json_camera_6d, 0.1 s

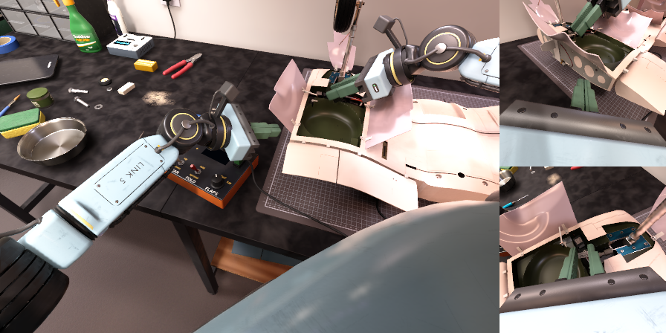R 196 -173 575, -63 10 77, 53 -67 52, 20. L 52 -79 549, 84 -10 53, 38 81 -46, 0. Camera 1324, 0 -64 -77
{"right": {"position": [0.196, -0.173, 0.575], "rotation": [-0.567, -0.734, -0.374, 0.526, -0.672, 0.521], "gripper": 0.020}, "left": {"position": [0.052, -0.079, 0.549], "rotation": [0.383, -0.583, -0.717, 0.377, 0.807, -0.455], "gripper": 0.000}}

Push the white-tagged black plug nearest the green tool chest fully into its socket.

{"right": {"position": [0.194, -0.173, 0.577], "rotation": [-0.565, -0.737, -0.371, 0.533, -0.669, 0.518], "gripper": 0.014}, "left": {"position": [0.060, -0.081, 0.553], "rotation": [0.384, -0.584, -0.716, 0.377, 0.806, -0.455], "gripper": 0.005}}
